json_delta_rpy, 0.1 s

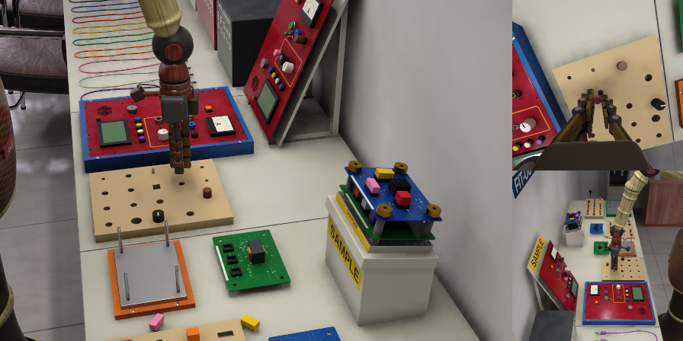R 542 80 890, 0 0 -100, 0 -100 0, 14. Base. Camera 736 -1279 1744, -2 84 -54, 100 3 1

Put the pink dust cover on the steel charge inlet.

{"arm": {"position": {"x": -7.7, "y": 20.3, "z": 5.2}, "rotation": {"roll": 0.0, "pitch": -0.1, "yaw": 0.0}, "grip": 0.00}}
